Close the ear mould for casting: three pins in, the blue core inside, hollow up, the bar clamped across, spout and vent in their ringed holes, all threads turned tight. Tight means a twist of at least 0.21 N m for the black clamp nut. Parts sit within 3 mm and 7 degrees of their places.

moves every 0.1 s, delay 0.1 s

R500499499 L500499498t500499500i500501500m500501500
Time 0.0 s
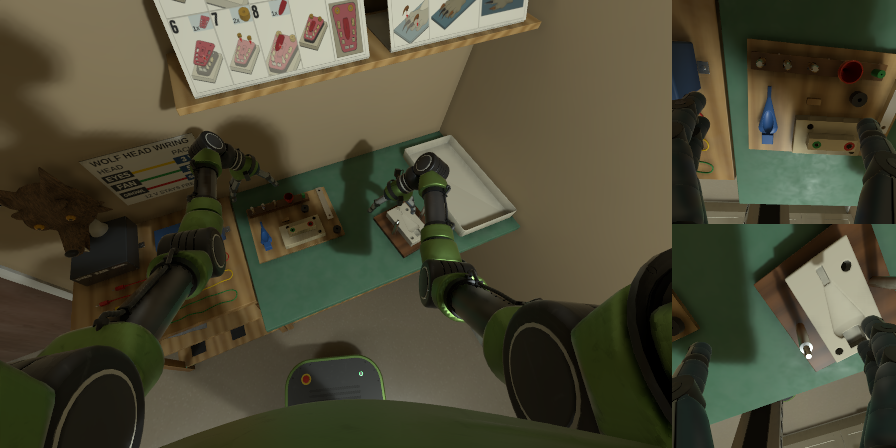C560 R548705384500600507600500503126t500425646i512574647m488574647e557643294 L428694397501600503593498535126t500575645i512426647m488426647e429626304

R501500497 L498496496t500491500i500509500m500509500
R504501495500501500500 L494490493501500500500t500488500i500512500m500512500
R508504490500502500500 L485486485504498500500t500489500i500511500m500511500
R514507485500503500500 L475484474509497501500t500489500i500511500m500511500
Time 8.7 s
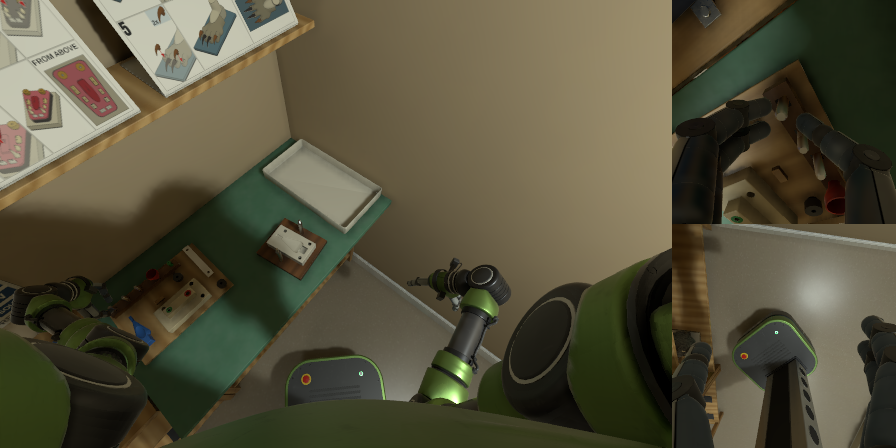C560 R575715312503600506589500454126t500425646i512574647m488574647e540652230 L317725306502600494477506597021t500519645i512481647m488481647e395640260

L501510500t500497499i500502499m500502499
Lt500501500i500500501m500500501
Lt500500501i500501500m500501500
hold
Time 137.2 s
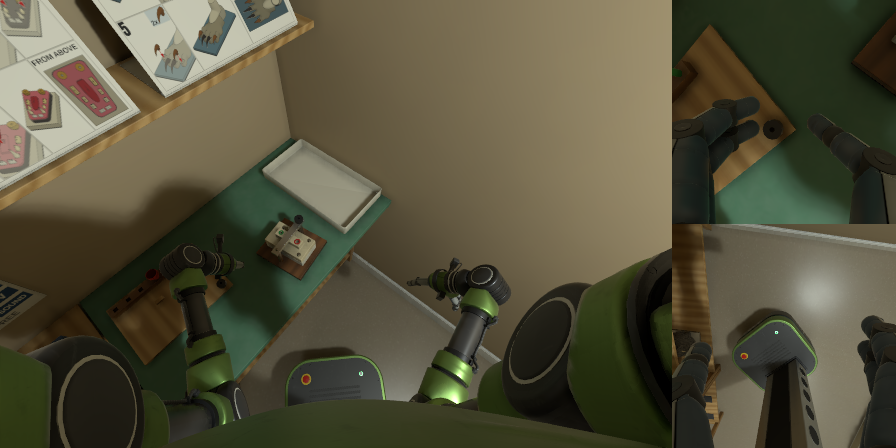C560 R575715312503600506589500454126t500425646i512574647m488574647e540652230 L408711335473591533596525511042t500529646i512471647m488471647e444655237

L480522487479465485500
L481527488479470487500
L486529490483478490500
L491528493488486494500
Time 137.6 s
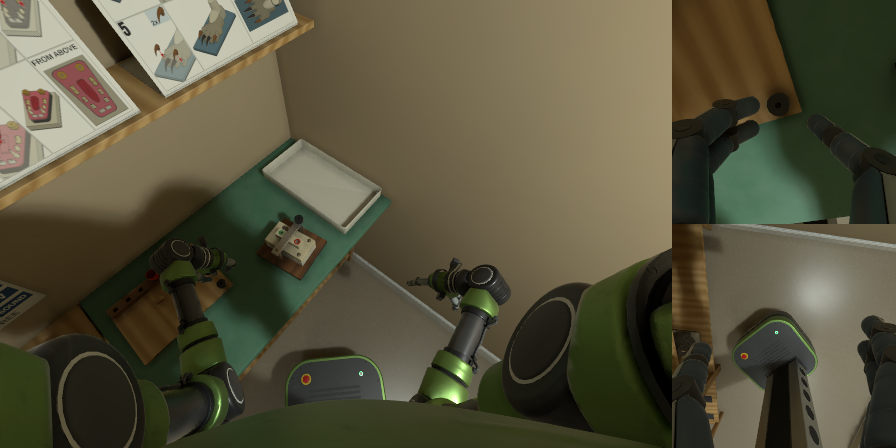C560 R575715312503600506589500454126t500425646i512574647m488574647e540652230 L402717330482598504589514544042t500529646i512471647m488471647e439655245

L496521495
L498512497
hold
L500502499
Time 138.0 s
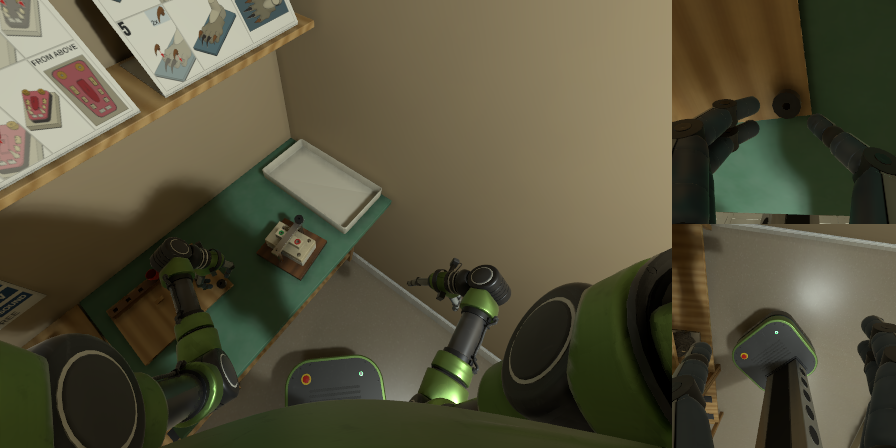C560 R575715312503600506589500454126t500425646i512574647m488574647e540652230 L400725328488599492583515553042t500529646i512471647m488471647e436654250

hold
hold
hold
hold
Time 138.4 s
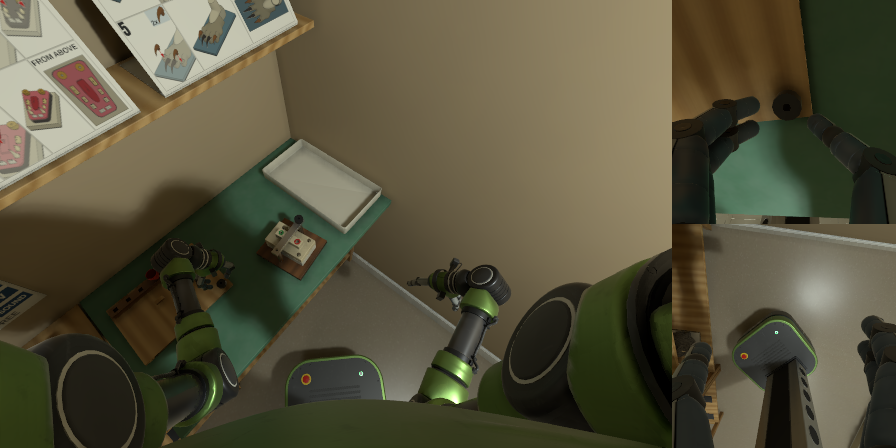C560 R575715312503600506589500454126t500425646i512574647m488574647e540652230 L400726328488599492583515553042t500529646i512471647m488471647e436654250

hold
L501499499
L501499500500499500500
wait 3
L501504499i500501500m500501500
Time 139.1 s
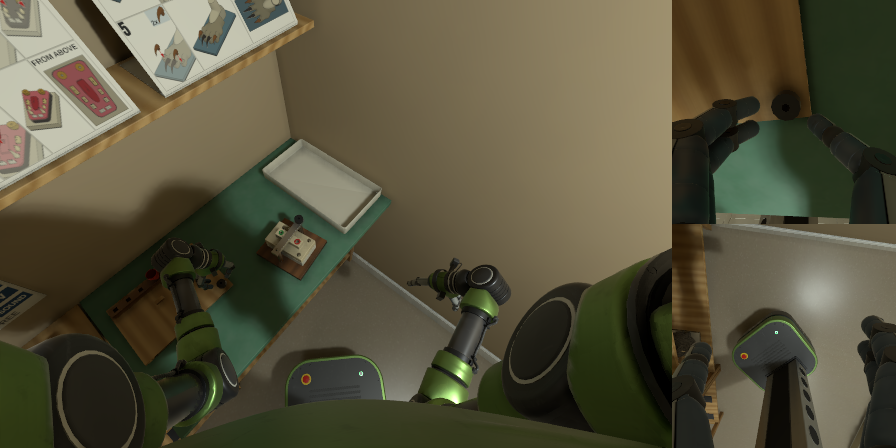C560 R575715312503600506589500454126t500425646i512574647m488574647e540652230 L400726328488599491583515554042t500529646i512471647m488471647e436654250

L501509498
L501516497
L500520497500500501500
L500520498
